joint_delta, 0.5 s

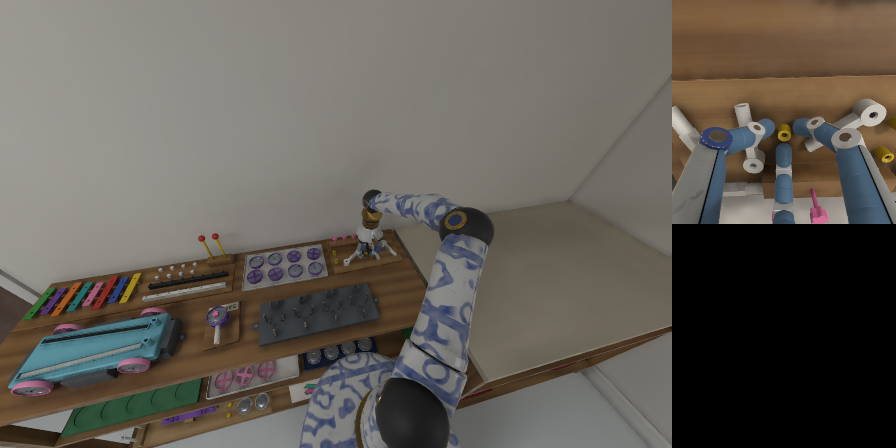R joints -133 -57 -124 85 -50 64 -41, 579 -118 807, 0 1 -100, 51 86 1, 24, tips 0 -20 146, 17 10 147, -17 10 147. Torso joints 453. Base. Camera 22 132 1485, 73 -17 -66, -22 -98 0

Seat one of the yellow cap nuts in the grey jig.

R504493508500490503504476t500510500i492495500m508495500 B500500500
